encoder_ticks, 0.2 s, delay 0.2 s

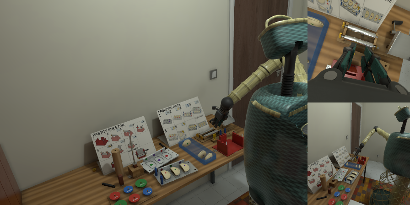R joints 117 44 38 122 56 47 89, 708 -216 149, 46 2 -89, 5 -100 0, 26. Torso joints 742. Base. Camera -506 886 1046, 83 -41 -39, -48 -87 -11
3377,2548,2485,3437,2680,2584,3061,26,742,0,0,2048

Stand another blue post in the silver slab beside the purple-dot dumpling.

3367,2609,2452,3410,2654,2595,3094,26,742,0,0,2048
